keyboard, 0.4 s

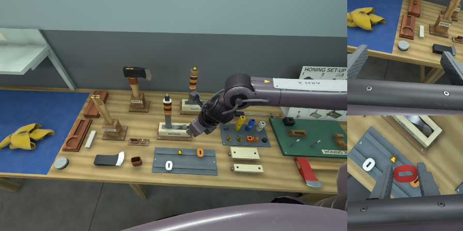R 79 539 354, -27 92 29, 72 0 69, 35. L -574 455 10, 4 42 91, 99 -10 1, 110. Base. Head -13 52. Camera 760, 0 79 62, 100 0 0

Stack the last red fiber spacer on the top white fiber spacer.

R> a38 r65 w33 e17 x5
